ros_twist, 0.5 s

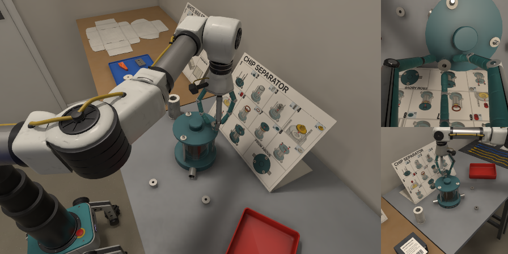R 707 -209 173, 0 0 -100, 43 90 0, 40, tips 0 -27 200, 23 13 199, -23 13 199. Base. Camera 421 -658 705, 28 64 -72, 91 -41 -1

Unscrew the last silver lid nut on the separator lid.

twist: {linear: {x: 0.000, y: -0.001, z: 0.000}, angular: {x: 0.00, y: 0.00, z: -2.21}}
gripper: {position: 0.040}
thumb: {thumb_x: 0.000, thumb_y: 0.000, thumb_z: 0.000}
index: {index_x: 0.000, index_y: 0.000, index_z: 0.000}
middle: {middle_x: 0.000, middle_y: 0.000, middle_z: 0.000}
cmd_vel: {linear: {x: 0.000, y: 0.000}, angular: {z: 0.000}}
